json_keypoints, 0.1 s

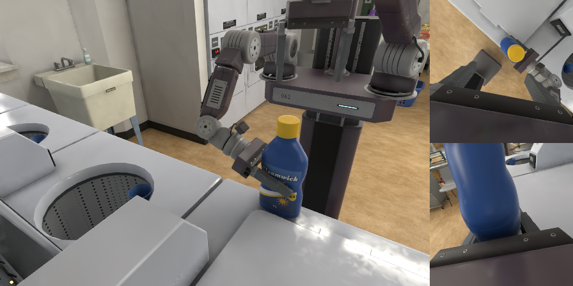R 514 46 77, -2 93 -37, 100 2 0, 60. L 464 39 338, 0 0 -100, 47 -88 0, 110. Camera 1043 200 512, -70 -51 -51, -56 82 -4
{"right": {"points": [515.7, -65.0, 122.1, 473.7, 45.6, 77.7, 553.4, 47.1, 77.3]}, "left": {"points": [463.6, 38.5, 458.3, 494.6, -18.8, 338.4, 433.4, 95.9, 338.2]}}

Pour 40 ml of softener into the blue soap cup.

{"right": {"points": [515.1, -64.0, 121.2, 478.0, 46.8, 76.7, 548.0, 48.1, 76.6]}, "left": {"points": [463.5, 38.8, 458.4, 494.6, -18.5, 338.5, 433.4, 96.1, 338.3]}}
